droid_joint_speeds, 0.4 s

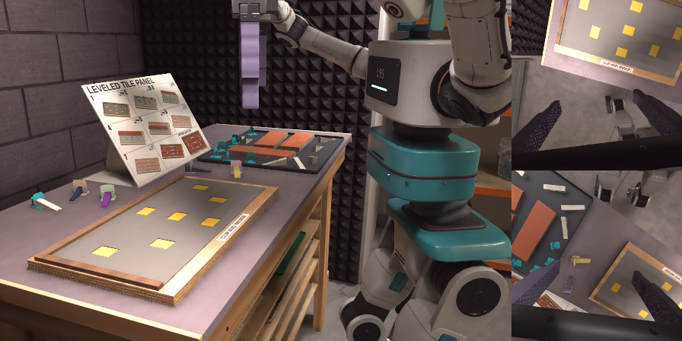R joints 114 32 -75 92 -66 115 -112, 414 -149 1178, 0 0 -100, 0 100 0, 128. L joints 140 40 -116 82 125 -104 37, 458 268 1192, 0 0 -100, 0 -100 0, 128. Torso joints 362. Base. Camera 482 929 1277, -5 -95 -31, -100 5 -1

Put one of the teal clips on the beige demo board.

[0.19, 0.26, -0.36, 0.15, 0.11, -0.20, -0.05, 0.00, 0.00, 0.00, 0.00, 0.01, 0.00, 0.00, 0.00, 0.00, 0.002, 0.000, 0.000, 0.000]
